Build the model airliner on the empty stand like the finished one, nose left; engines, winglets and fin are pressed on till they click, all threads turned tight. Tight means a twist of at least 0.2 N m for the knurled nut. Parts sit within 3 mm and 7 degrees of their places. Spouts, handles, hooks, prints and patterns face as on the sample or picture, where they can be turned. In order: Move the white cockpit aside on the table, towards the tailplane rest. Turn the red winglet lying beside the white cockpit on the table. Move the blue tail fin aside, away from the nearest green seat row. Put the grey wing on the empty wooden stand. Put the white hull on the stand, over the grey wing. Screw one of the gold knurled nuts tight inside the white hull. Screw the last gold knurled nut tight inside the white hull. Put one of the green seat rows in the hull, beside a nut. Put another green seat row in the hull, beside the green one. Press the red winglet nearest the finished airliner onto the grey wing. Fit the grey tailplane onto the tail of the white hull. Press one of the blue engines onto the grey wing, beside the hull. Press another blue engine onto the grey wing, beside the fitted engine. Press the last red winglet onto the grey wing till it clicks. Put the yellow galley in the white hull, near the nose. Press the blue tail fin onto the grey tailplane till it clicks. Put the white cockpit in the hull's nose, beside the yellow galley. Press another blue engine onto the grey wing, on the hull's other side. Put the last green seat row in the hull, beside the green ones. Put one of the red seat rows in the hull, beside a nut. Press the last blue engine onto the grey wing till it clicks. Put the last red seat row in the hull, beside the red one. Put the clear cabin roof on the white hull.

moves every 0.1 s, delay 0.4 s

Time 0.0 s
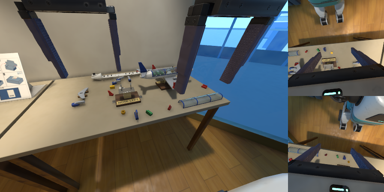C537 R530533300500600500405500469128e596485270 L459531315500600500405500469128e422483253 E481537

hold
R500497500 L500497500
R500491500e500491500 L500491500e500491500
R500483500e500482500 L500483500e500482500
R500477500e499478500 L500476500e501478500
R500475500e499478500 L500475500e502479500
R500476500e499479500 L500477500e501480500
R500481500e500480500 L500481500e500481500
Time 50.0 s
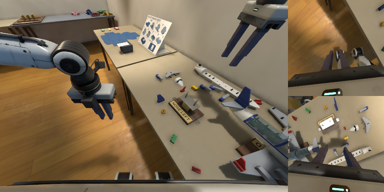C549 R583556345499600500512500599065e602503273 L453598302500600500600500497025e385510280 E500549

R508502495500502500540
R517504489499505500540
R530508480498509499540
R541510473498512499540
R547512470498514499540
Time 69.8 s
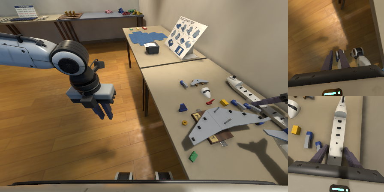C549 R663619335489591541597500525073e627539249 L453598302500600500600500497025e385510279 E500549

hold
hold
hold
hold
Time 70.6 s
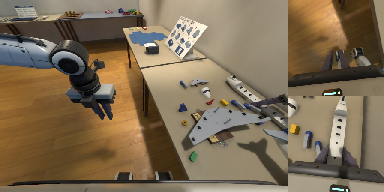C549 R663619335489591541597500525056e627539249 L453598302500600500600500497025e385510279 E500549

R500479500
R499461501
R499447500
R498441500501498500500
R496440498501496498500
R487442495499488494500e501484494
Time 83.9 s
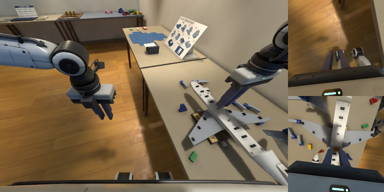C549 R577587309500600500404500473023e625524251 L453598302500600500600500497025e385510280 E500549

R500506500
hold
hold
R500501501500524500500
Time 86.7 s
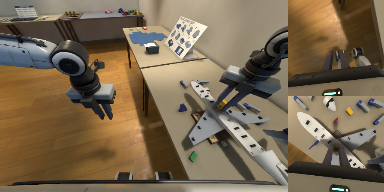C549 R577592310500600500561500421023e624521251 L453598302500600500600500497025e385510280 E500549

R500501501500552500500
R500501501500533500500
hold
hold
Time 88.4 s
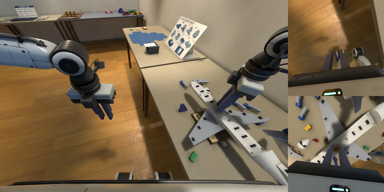C549 R577592310500600500443500418031e624521251 L453598302500600500600500497025e385510280 E500549

R500501500500452500500
R500501500500446500500e500501500
R500501500500445500500
R500500500500445500500
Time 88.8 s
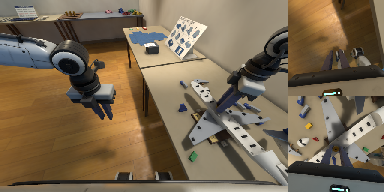C549 R577592310500600500462500407031e624521251 L453598302500600500600500497025e385510280 E500549

R500500500500445500500
R500500501500445500500e500501501
R500500500500445500500
R500500500500445500500
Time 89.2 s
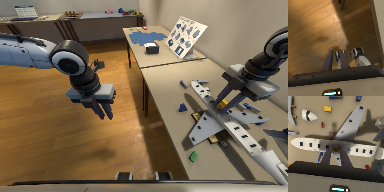C549 R577592309500600500543500410031e624522251 L453598302500600500600500497025e385510280 E500549

R500500500500445500500e500500500
R500500500500445500500
R500500500500444500500
R501500500500444500500e501500498
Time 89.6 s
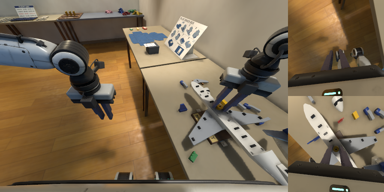C549 R577593310500600500596500472031e625524252 L453598302500600500600500497025e385510280 E500549

R500500500500445500500
R499500500500445500500
R500500500500445500500
R501500500500445500500
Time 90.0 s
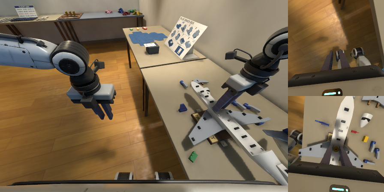C549 R577593310500600500584500554031e625524251 L453598302500600500600500497025e385510280 E500549

R500500500500445500500e499499501
R500500500500445500500
R500500500500445500500
R500500500500445500500
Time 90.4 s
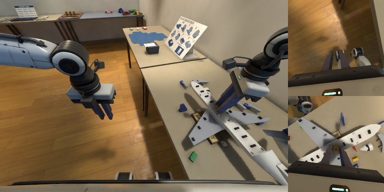C549 R577592310500600500515500599031e625525251 L453598302500600500600500497025e385510280 E500549

R500500500500445500500e499499501
R500500500500445499500
R500500500500445499500
R500500500500445500500
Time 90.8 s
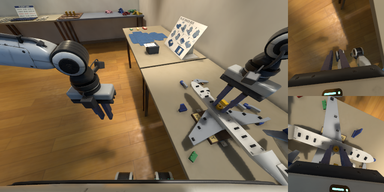C549 R577592310500600501436499577031e625526251 L453598302500600500600500497025e385510280 E500549

R500500500500454500481
R500500500500475500500
hold
hold
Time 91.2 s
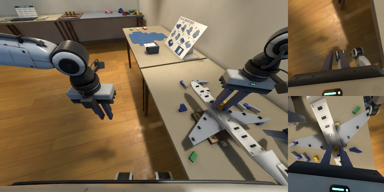C549 R577592310500600500400500504031e625526251 L453598302500600500600500497025e385510280 E500549

hold
hold
R500500500500509500500e499496500
R500500500500530500500
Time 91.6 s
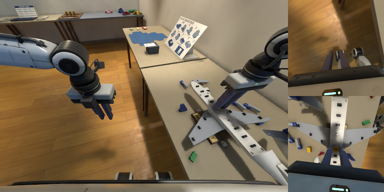C549 R577592310500600500402500482023e625527252 L453598302500600500600500497025e385510280 E500549

R500500500500548500500
R500500500500554500500
R500500500500555500500e499497501
R500500500500556500500
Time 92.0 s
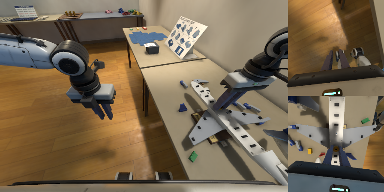C549 R577592310500600500400500503023e625526251 L453598302500600500600500497025e385510280 E500549

R500500500500556500500
R500500500500555501500e500496498
R500500500500555501500
R500500500500555500500
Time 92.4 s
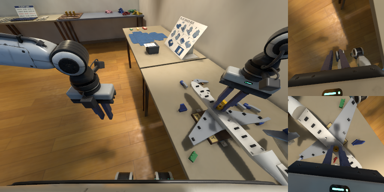C549 R577593310500600500435500576023e625525252 L453598302500600500600500497025e385510280 E500549

R500500500500555500500
R500500500500555500500
R500500500500556500500e499496500
R500500500500556500500
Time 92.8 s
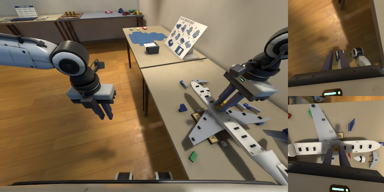C549 R577592310500600500514500599022e625524251 L453598302500600500600500497025e385510280 E500549

R500500500500555500500
R500500500500555500500
R500500500500555500500e500497499
R500500500500555501500
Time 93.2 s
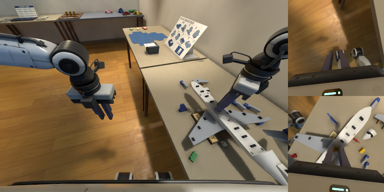C549 R577592310500600500584500555022e625523251 L453598302500600500600500497025e385510280 E500549

R500500500500556500500
R500500500500556500500e500497499
R500500500501555500500
R500500500500555500500
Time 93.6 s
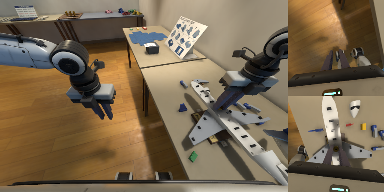C549 R577592310500600500597500474022e625523251 L453598302500600500600500497025e385510280 E500549

R500500500500555500500
R500500500500556500500e500497499
R500500500500556500500
R500500500500555500500
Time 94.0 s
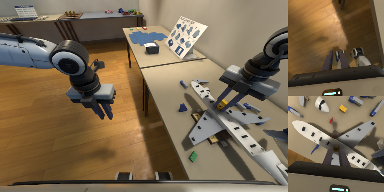C549 R577592310500600500544500410022e624522251 L453598302500600500600500497025e385510280 E500549

R500500500500546500500e500497499
R500500500500525500500
hold
hold
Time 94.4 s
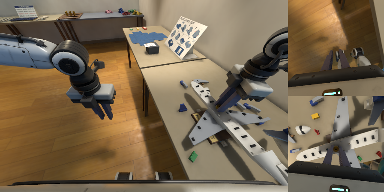C549 R577593310500600500462500408022e624522251 L453598302500600500600500497025e385510280 E500549

R500500500500500500510
R500500500500500500509
hold
hold
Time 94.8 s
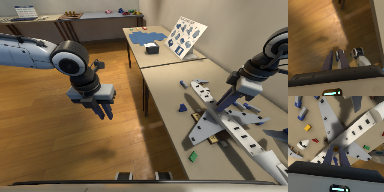C549 R577593310500600500442500418022e624521251 L453598302500600500600500497025e385510280 E500549

R500500500500498500500
R500500500500481500500
R501500500500459500500
R501500500500448500500e501502499
R500500500501445500500
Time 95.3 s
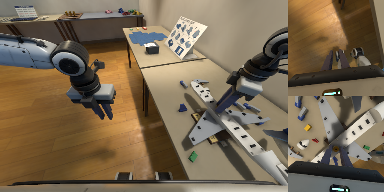C549 R577593310500600500443500418031e624521251 L453598302500600500600500497025e385510280 E500549

R499500500501445500500
R500500500500445500500e500500500
R500500500500445500500
R500500500500445500500
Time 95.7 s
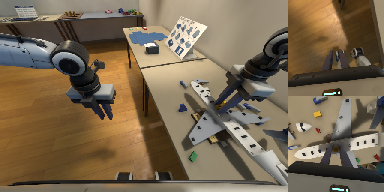C549 R577593310500600500512500401031e624522251 L453598302500600500600500497025e385510280 E500549

R500501500500445500500
R500500501500445500500e500500500
R500500500500445499500
R500500500500445500500
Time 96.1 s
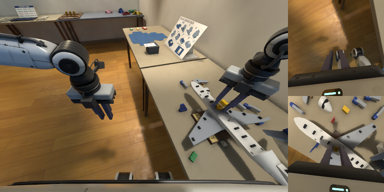C549 R577593309500600500582500443031e625523251 L453598302500600500600500497025e385510280 E500549

R500500500500444500500e501501499
R501500500500445500500
R500500500500445500500
R500500500500445500500
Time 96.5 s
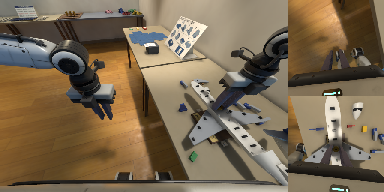C549 R577592310500600500597500523031e625524252 L453598302500600500600500497025e385510280 E500549

R500500500500445500500e500500500
R500500500500445500500
R500500500500445500500
R500500500500445500500e500500500
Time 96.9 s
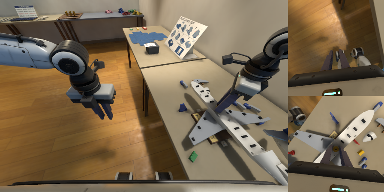C549 R577593310500600500547500588031e625525252 L453598302500600500600500497025e385510280 E500549

R500500500500445500500
R499500500500444500500
R500500500500445500500
R500500500500445500500e499499501
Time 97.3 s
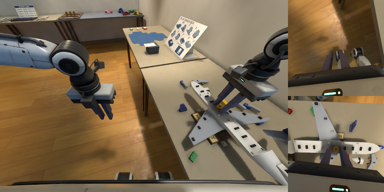C549 R577593310500600500465500594031e625525251 L453598302500600500600500497025e385510280 E500549

R500500500500445499500
R500500500500446499481
R500500500500464500500
R501500500500486500500
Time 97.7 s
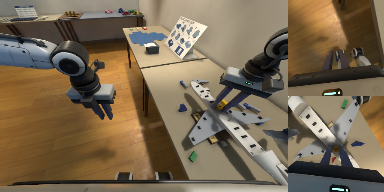C549 R577593310500600500407500536031e625526251 L453598302500600500600500497025e385510280 E500549

hold
R500500500
hold
R500500500500502500500
